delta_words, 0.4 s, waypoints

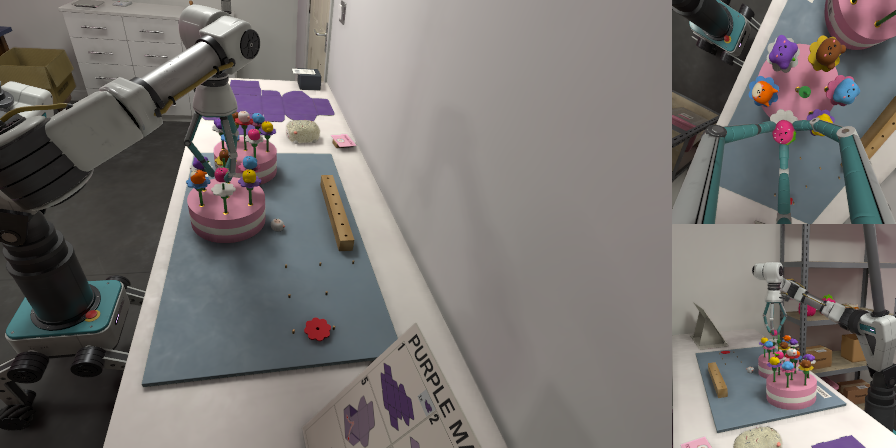R -212 452 727, 0 100 0, 98 0 18, 29, tips 0 -20 199, 18 11 199, -19 11 199. Base. Camera 652, 7 62 78, 99 -11 0

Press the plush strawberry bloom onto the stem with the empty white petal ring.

R left 1 down 3 near 1 tipaway 0 close 14t500515496i479488492m520489493 B500500500
